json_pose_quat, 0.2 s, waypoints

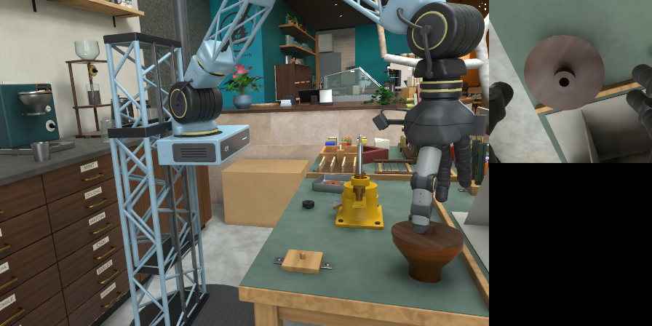R 679 -458 132, -1 1 -100, 38 92 1, 130, tips 0 -77 176, 30 75 178, 0 75 178, -30 124 157. Camera 544 -1109 349, -28 94 -21, 96 27 -6
{"arm": {"position": [0.679, -0.458, 0.132], "rotation": [0.006, -0.195, -0.981, -0.004], "gripper": 0.130, "thumb": [0.000, -0.077, 0.176], "index": [0.030, 0.075, 0.178], "middle": [0.000, 0.075, 0.178], "ring": [-0.030, 0.124, 0.157]}}

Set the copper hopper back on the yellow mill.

{"arm": {"position": [0.681, -0.462, 0.128], "rotation": [-0.001, -0.178, -0.984, 0.000], "thumb": [0.000, -0.078, 0.176], "middle": [0.000, 0.076, 0.178], "ring": [-0.030, 0.125, 0.157]}}
